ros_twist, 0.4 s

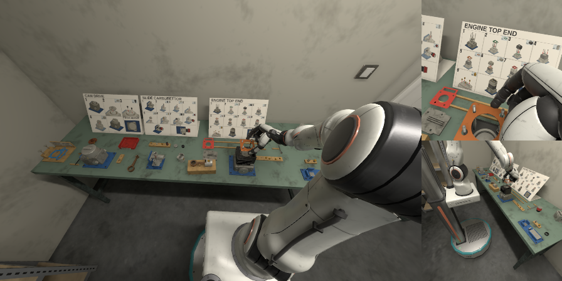R 519 -30 1029, 0 51 -86, 100 0 0, 54, tips 22 15 177, 21 116 178, 9 62 97, -15 58 86, -31 57 78. Base. Head 3 49. Camera 18 160 1634, 65 3 -76, 5 -100 0

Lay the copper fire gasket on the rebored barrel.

twist: {linear: {x: 0.000, y: 0.000, z: -0.079}, angular: {x: 0.00, y: 0.00, z: 0.00}}
gripper: {position: 0.038}
thumb: {thumb_x: 0.000, thumb_y: 0.000, thumb_z: 0.000}
index: {index_x: 0.000, index_y: 0.000, index_z: 0.000}
middle: {middle_x: 0.000, middle_y: 0.000, middle_z: 0.000}
ring: {ring_x: 0.000, ring_y: 0.000, ring_z: 0.000}
little: {little_x: 0.000, little_y: 0.000, little_z: 0.000}
cmd_vel: {linear: {x: 0.000, y: 0.000}, angular: {z: 0.000}}
head: {pan: 0.00, tilt: 0.00}
